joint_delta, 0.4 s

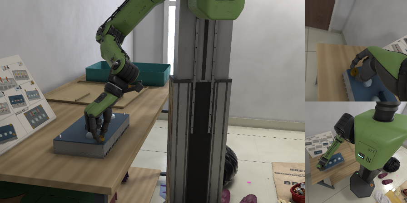R joints -27 42 109 -71 86, 314 -440 69, 0 0 -100, 47 -88 0, 2, tips 0 35 124, 29 58 125, 6 45 69, -10 42 62. Torso joints 843. Base. Camera 1254 -411 461, -95 14 -28, 14 99 2

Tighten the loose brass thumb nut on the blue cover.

R500499500500500498t511505499i493496498m500500499r500500500 B500500500
